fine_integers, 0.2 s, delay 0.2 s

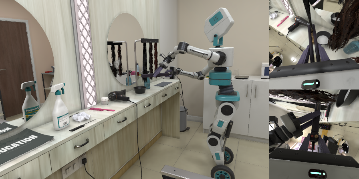R 525 134 1061, 18 98 1, 1 0 -100, 34. L 631 212 1058, 58 40 -71, 57 -82 0, 37. Base. Camera -15 2031 1332, 42 -88 -21, -91 -42 -5
52459,13386,106134,-15610,1295,-1470,3368,63107,21157,105808,-25900,-8082,-10658,3661,0,0,0

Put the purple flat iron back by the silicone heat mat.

52648,13398,103673,-15548,1418,-1588,0,62867,21078,103178,-26011,-8058,-10517,2696,4,0,0
